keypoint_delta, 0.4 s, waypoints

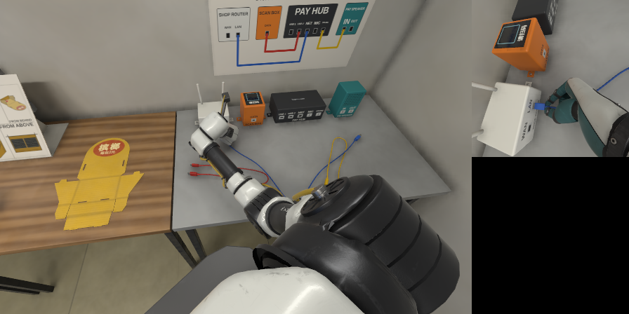R -56 624 629, -45 61 65, 85 52 10, 0, tips 14 42 124, 19 57 127, 6 44 64, -9 40 58, -21 41 52. Base. Head -43 52. Camera 662, 1 79 61, 100 -1 0

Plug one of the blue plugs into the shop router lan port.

R495496511493493501501498503t503517494i500479492m500501498r500502499l500501499 B500500500
